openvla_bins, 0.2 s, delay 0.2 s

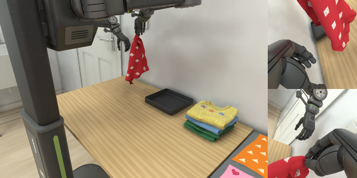R 24 -315 1086, -4 83 56, -30 -55 78, 0, tips 14 38 102, 18 49 106, 4 49 106, -11 42 102, -23 44 92. L -78 -275 1326, 1 91 42, -82 -24 53, 42, tips 13 -12 104, 18 -67 105, 3 -67 105, -11 -67 102, -23 -69 92. Base. Camera 1311, -1 -91 -42

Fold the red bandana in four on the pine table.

130 128 130 128 128 128 0 128 128 128 128 128 128 128 128 128 128 128 128 128 128 128 130 128 130 128 128 128 135 128 128 128 128 128 128 128 128 128 128 128 128 128 128 128 111 128 126
